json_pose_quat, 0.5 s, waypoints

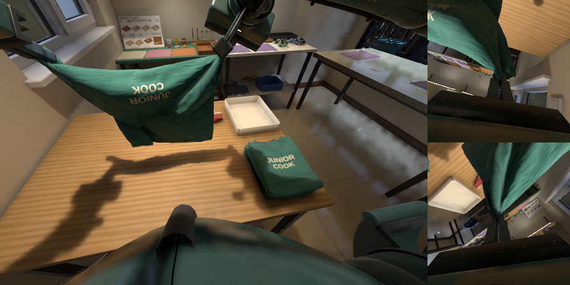R 517 -108 1197, 74 12 -66, 18 91 37, 4. L 515 272 1200, 74 -13 -66, 6 99 -12, 3. Base. Head -10 46. Camera 109 -14 1307, 68 -12 -72, -17 -99 0
{"right": {"position": [0.517, -0.108, 1.197], "rotation": [0.390, 0.163, 0.896, 0.138], "gripper": 0.004}, "left": {"position": [0.515, 0.272, 1.200], "rotation": [0.406, 0.005, 0.911, -0.066], "gripper": 0.003}, "base": [0.000, 0.000, 0.000], "head": [-0.173, 0.804]}

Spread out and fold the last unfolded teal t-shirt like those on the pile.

{"right": {"rotation": [0.390, 0.162, 0.896, 0.138], "gripper": 0.000}, "left": {"position": [0.514, 0.272, 1.200], "gripper": 0.006}}
